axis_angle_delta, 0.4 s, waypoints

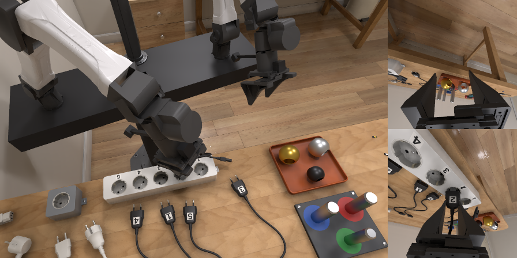R 444 -7 78, 36 27 -89, -58 82 1, 28. L 314 306 70, 56 -4 -83, -22 96 -19, 75. Camera 700 -61 628, -53 20 -83, 38 92 -2

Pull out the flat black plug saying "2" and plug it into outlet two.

right position: 0.1 0.1 -0.5; rotation: 0.61 -0.77 0.18 0.2; gripper: 1.8
left position: 0.0 0.0 0.0
